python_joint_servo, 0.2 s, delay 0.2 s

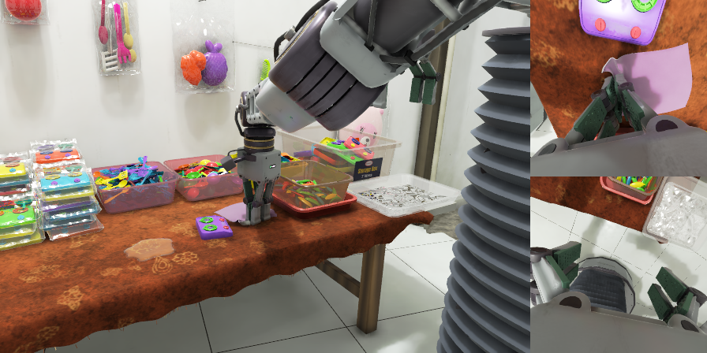R joints 74 28 -78 103 77 -97 73, 506 -22 630, 0 0 -100, 0 -100 0, 112. L joints 52 8 -47 39 40 -79 126, 705 159 378, 1 0 -100, 97 26 1, 2. Torso joints 32. Camera -24 567 724, 83 -48 -30, -50 -87 1
right.servo_j([1.290, 0.484, -1.367, 1.794, 1.340, -1.692, 1.271])
right.gripper.move(0.112)
left.servo_j([0.909, 0.131, -0.825, 0.677, 0.693, -1.384, 2.204])
left.gripper.move(0.002)
torso.move(0.032)

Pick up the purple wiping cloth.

right.servo_j([1.292, 0.484, -1.365, 1.795, 1.342, -1.694, 1.272])
left.servo_j([0.915, 0.166, -0.848, 0.747, 0.725, -1.432, 2.231])
left.gripper.move(0.004)
torso.move(0.031)
